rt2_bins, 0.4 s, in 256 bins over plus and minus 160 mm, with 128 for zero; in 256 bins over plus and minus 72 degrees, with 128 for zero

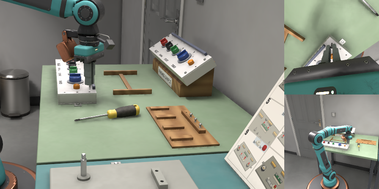R 476 -13 75, 1 0 -100, -29 -96 -1, 8. Base. Camera 774 -1249 448, -10 95 -31, 99 11 4

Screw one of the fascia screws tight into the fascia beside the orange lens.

0 128 127 122 128 128 128 255 128 128 128
